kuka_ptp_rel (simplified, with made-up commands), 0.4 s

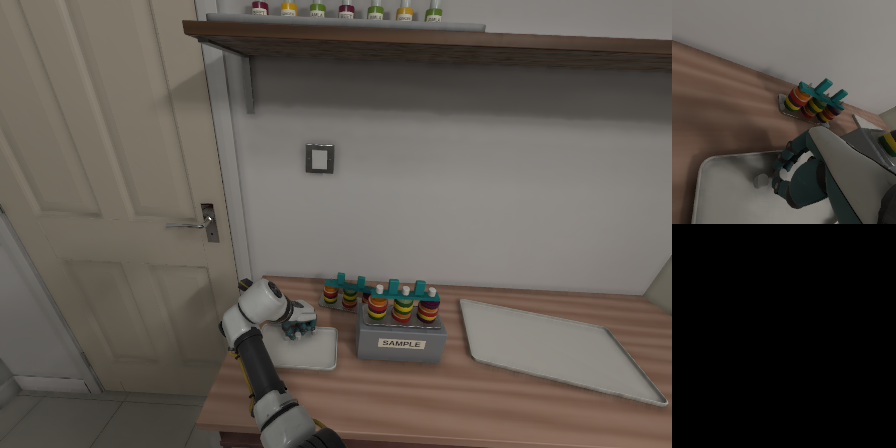R joints 43 -9 65 -43 -93 70, 603 -247 25, 0 1 -100, 32 -95 -1, 10, tips 15 33 124, 23 55 125, 6 61 125, -10 40 64, -21 39 58. Torso joints 292. Base. Camera 112 -50 622, 76 -48 -44, -52 -86 4

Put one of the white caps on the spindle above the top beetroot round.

PTP_REL {A1 4.02, A2 2.00, A3 5.12, A4 1.39, A5 -6.59, A6 -6.32}
GRIP(0.0)
SET_index({index_x -0.4, index_y -1.1, index_z -1.1})
SET_middle({middle_x 0.0, middle_y -1.2, middle_z -0.4})
SET_ring({ring_x 0.1, ring_y 1.0, ring_z -2.2})
SET_little({little_x -0.6, little_y 1.0, little_z -1.4})
